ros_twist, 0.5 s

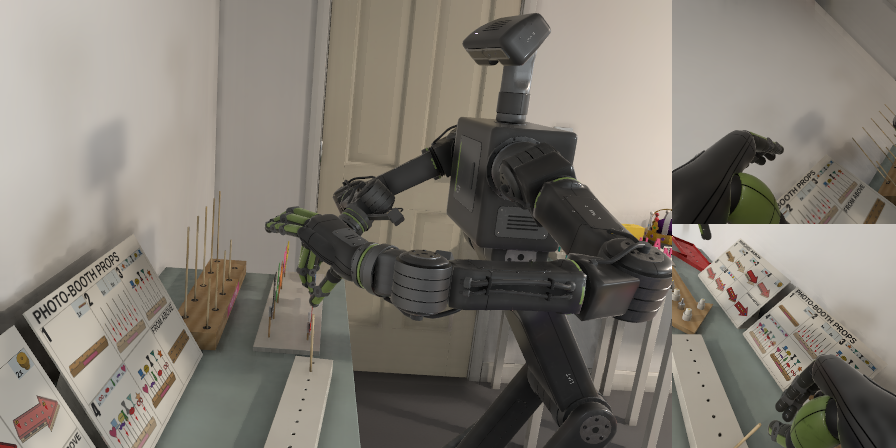R 408 155 969, 14 20 -97, 85 47 22, 7, tips 14 32 124, 16 57 126, 4 50 122, -10 40 66, -22 38 59. L 446 423 1107, 55 -56 -62, -43 44 -79, 96, tips 15 12 123, 21 -106 124, 4 -106 125, -13 -107 122, -28 -104 102. Base. Camera 452 1234 1371, -6 -97 -24, -100 5 8

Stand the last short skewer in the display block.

right_twist: {linear: {x: 0.006, y: 0.014, z: -0.085}, angular: {x: 0.00, y: -0.01, z: 0.00}}
right_gripper: {position: 0.007}
right_thumb: {thumb_x: 0.000, thumb_y: 0.000, thumb_z: 0.000}
right_index: {index_x: 0.000, index_y: 0.000, index_z: 0.000}
right_middle: {middle_x: 0.000, middle_y: 0.000, middle_z: 0.000}
right_ring: {ring_x: 0.000, ring_y: 0.000, ring_z: 0.000}
right_little: {little_x: 0.000, little_y: 0.000, little_z: 0.000}
left_twist: {linear: {x: 0.000, y: 0.000, z: 0.000}, angular: {x: 0.00, y: 0.00, z: 0.00}}
left_gripper: {position: 0.096}
left_thumb: {thumb_x: 0.000, thumb_y: 0.000, thumb_z: 0.000}
left_index: {index_x: 0.000, index_y: 0.000, index_z: 0.000}
left_middle: {middle_x: 0.000, middle_y: 0.000, middle_z: 0.000}
left_ring: {ring_x: 0.000, ring_y: 0.000, ring_z: 0.000}
left_little: {little_x: 0.000, little_y: 0.000, little_z: 0.000}
cmd_vel: {linear: {x: 0.000, y: 0.000}, angular: {z: 0.000}}
